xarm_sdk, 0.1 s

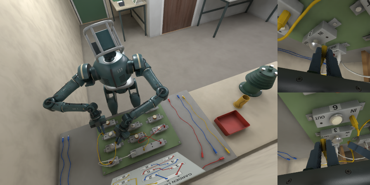R 465 -156 111, 61 9 -79, -17 98 -2, 12. L 548 -54 88, 41 -52 -75, 78 62 0, 12. Base. Camera 827 131 1005, -59 4 -80, 18 98 -9
right.set_servo_cartesian([464.5, -156.3, 111.3, -178.2, 37.7, -168.9])
right.set_gripper_position(95)
left.set_servo_cartesian([547.7, -54.5, 88.3, -179.9, 41.1, 128.4])
left.set_gripper_position(95)
base.move(0.0, 0.0, 0.0)

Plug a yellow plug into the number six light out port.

right.set_servo_cartesian([464.5, -156.5, 89.3, -180.0, 37.9, -170.5])
right.set_gripper_position(0)
left.set_servo_cartesian([547.7, -54.5, 88.4, -179.9, 41.2, 128.4])
left.set_gripper_position(0)
